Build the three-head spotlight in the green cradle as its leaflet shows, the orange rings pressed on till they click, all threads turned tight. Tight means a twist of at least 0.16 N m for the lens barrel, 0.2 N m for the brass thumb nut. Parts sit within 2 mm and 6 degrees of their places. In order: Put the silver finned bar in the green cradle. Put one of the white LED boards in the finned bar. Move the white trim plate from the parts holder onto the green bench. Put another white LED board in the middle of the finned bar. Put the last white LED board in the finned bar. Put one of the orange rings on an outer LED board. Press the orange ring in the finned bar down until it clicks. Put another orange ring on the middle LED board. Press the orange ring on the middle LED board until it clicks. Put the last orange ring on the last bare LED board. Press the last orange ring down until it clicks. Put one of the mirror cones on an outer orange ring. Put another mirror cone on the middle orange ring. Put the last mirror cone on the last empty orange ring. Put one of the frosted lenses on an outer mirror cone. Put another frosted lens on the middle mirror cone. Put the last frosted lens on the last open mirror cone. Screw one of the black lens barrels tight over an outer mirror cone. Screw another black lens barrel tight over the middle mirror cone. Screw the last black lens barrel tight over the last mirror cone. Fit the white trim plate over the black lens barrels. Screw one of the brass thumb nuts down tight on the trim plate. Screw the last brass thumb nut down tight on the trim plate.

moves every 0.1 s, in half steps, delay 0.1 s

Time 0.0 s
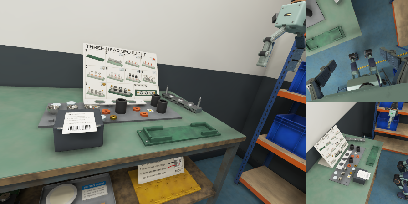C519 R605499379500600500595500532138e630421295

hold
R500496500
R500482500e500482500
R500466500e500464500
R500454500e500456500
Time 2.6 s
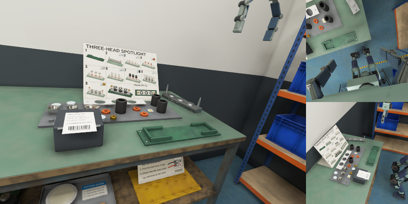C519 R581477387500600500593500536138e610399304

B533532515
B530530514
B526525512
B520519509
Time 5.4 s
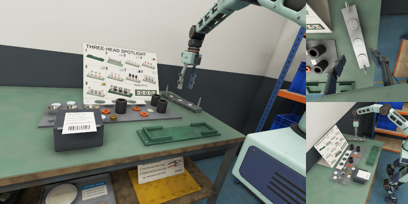C519 R554543464500600498579501562081e570445381

R502550526
R498526510
R498508504503498500500
hold
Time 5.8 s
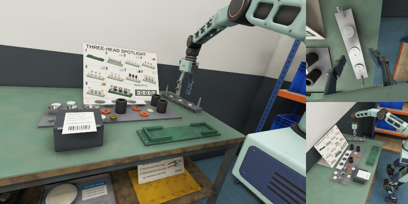C519 R555553469500600499578500563081e570459387

R500498500
hold
hold
R492510494500502500500
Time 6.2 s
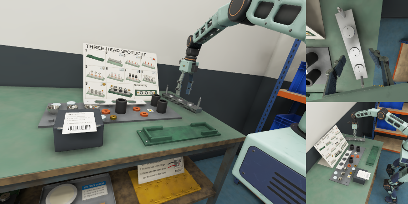C519 R555552469500600500577500563081e570458387

R485522489500504500500
R489536491500504500500
R499546499
R501548501
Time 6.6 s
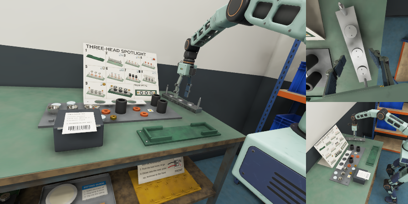C519 R553558468500600500579500561081e569459386

R500540500
R500522500
R500508500
hold
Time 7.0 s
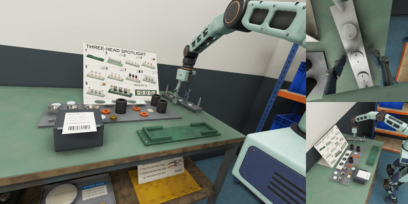C519 R553565468500600500579500561081e569463388

R500500500500500500460
hold
hold
hold
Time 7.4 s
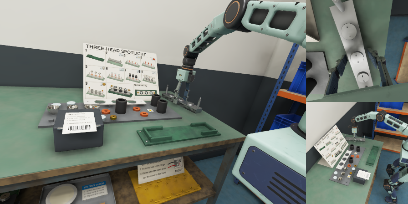C519 R553565468500600500579500561065e569463388

hold
hold
hold
hold
R500476500
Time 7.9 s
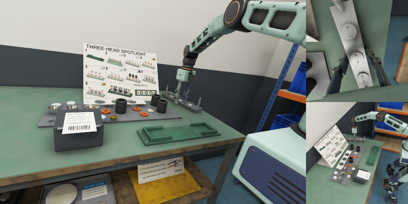C519 R553565468500600500579500561055e569463388

R500450500
R500412503
R497390497503502500500
R491392484503512500500
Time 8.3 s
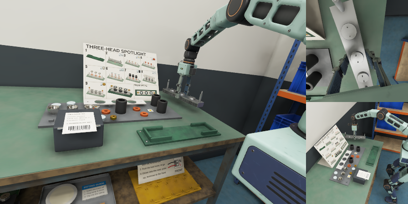C519 R553556468500600499579500561055e569458386

R480410464500524500500
R466444436500542500500
R454474417500556500500
R451490407497560500500
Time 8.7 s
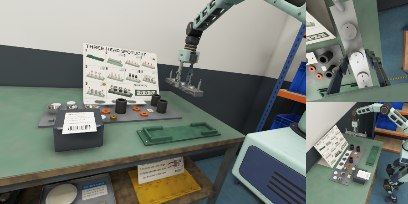C519 R549539460500600501590500544055e567441378

R452492409497560500500
R452494409497560500500
R452494409497562500500
R452494409499562499500
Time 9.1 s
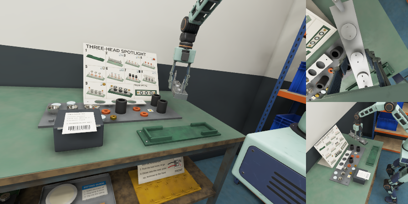C519 R537538437500600501600500492055e559428364

R452494409500560500500
R451492407499560501500
R452492409497562500500
R452494409497562500500
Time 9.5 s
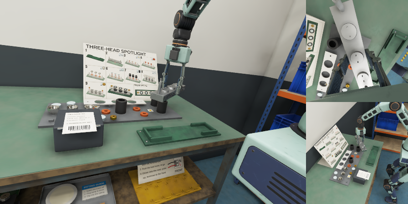C519 R526538417500600501584501446055e552419350

R452496409499560501500
R456500413500558500500
R460508426500550500500
R475520455499530501500
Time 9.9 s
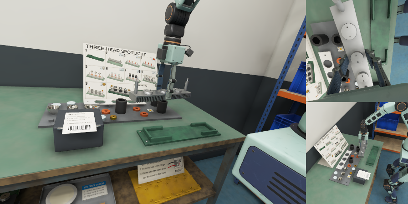C519 R516539398500600501551501414055e547414337

R491528481497512500500
R500518497
hold
R501494499501500501500
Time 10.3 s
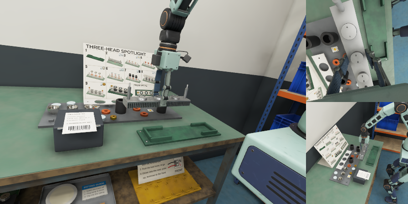C519 R514545394500600500543499410055e543416336

hold
hold
R520502487500502500500
R544512471
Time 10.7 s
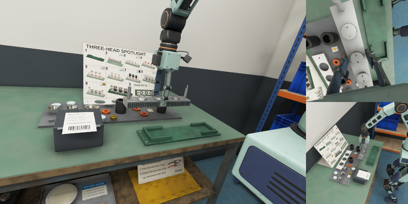C519 R514545393500600500543500410055e544415336

R569522457500502500500
R582526447
R585530445499502499500
R576530450
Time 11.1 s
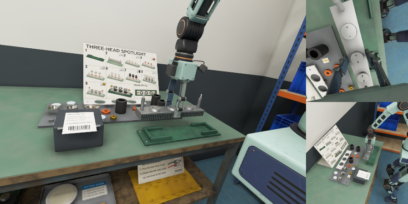C519 R527550385499600501542501409055e549412334

R553532466499502499500
R525530483
R507518496
hold
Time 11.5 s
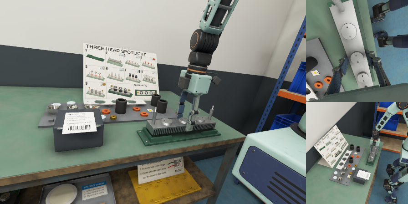C519 R539558378500600500540500409055e552412336

R501494499
hold
hold
R500500500
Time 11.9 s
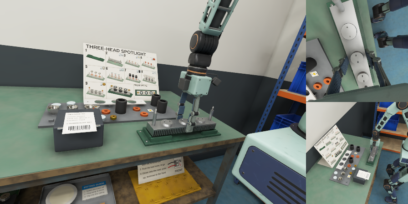C519 R539559378500600500540500409055e552412337

R500504500
R500506500
R500506500
R499508499
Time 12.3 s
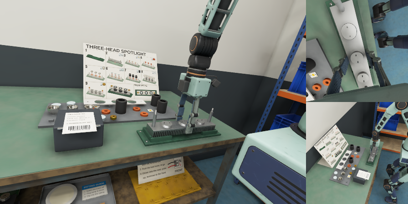C519 R539561378500600500541500409055e551413339

R500508497500502500500
R500508497
R499494499500500500500
hold
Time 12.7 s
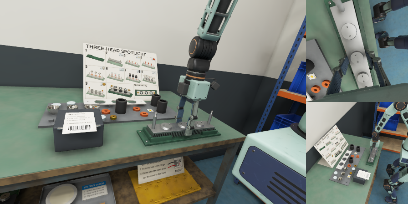C519 R539563378500600500541500409055e550414340

hold
hold
hold
hold
R500500497500502500517
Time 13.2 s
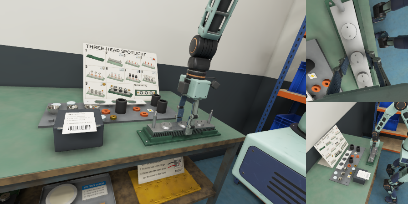C519 R539562378500600500541500409055e551414340

hold
hold
hold
hold
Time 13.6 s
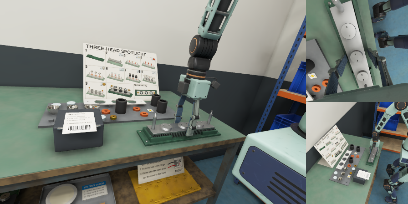C519 R539562378500600500540500408072e550414340

hold
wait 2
R500474500
R500444500
R494418500
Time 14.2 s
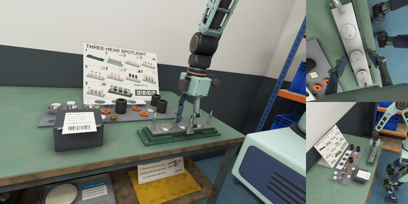C519 R539558378500600500540500408072e551413338

R483408499500500500495
R446424500
R408456497500500500492
R381482497
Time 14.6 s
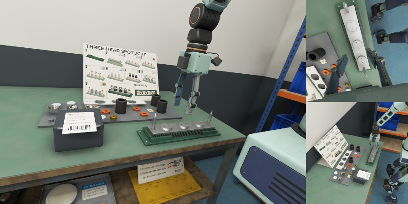C519 R532541377499600501540501408066e558405325

R373496497499498499495
R367500497
R367500497500500500495
R369500495
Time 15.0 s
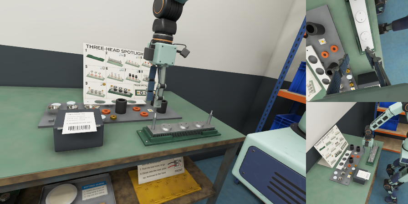C519 R503540376501600500541500409056e545411325

R371500495500500503494
R370500497
R370500497501500501495
R370500497
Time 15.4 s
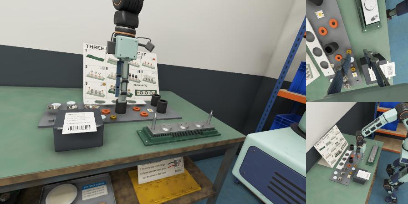C519 R475540375501600499540499409045e531421325

R370502497503500503495
R373506497
R380514496500498503500
R411542497
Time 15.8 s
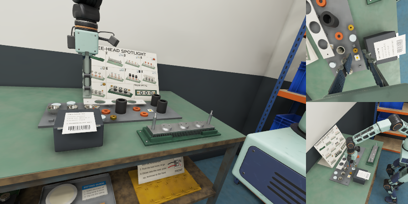C519 R447540373501600500540500409037e516437327

R449566500
R479568503
R493554504
R500530503
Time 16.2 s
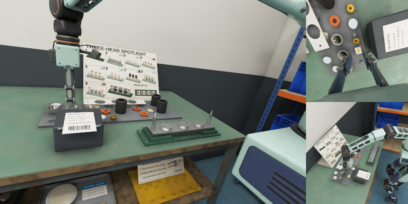C519 R437552373501600500541499409037e507454330

hold
R501500501
hold
R500502500500500500492
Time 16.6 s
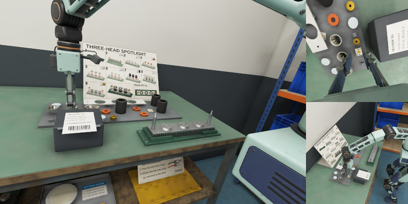C519 R437556373500600500541500409037e507455330

R502510493
R502522487
R500534492
R500536497
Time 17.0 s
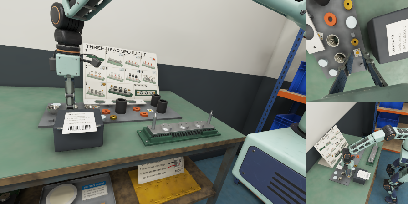C519 R437558372500600500541500409029e507455330

R500524500
hold
hold
R500500500501500501488
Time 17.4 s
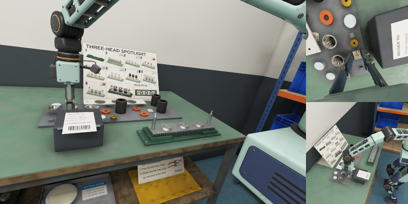C519 R437563372500600500541500409029e506458330

hold
R499498499500500500500
hold
R500500500
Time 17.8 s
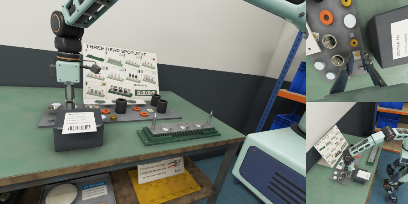C519 R437563371500600500541500409023e506457329

R500500500500500500493
R500500500500500500504
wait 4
R500474500
R500446500
R503416500
R513404502
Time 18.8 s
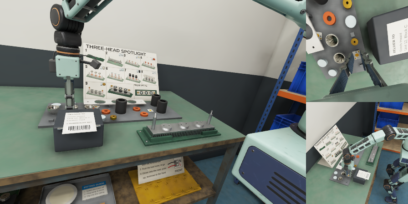C519 R437557371499600500541501409023e507454329

R548416505
R586440511
R614466515
R625484516
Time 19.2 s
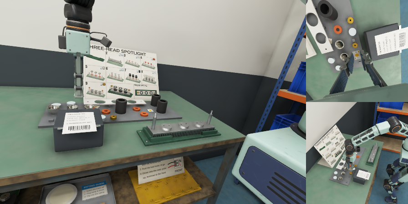C519 R447540373499600501541501409023e515438326

R628494516
R628492516
R631492516
R631492516
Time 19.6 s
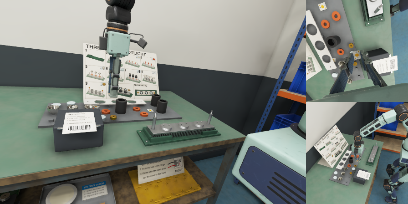C519 R471538376499600501541501409023e530421325

R631492516
R628492516
R628496516
R630502515
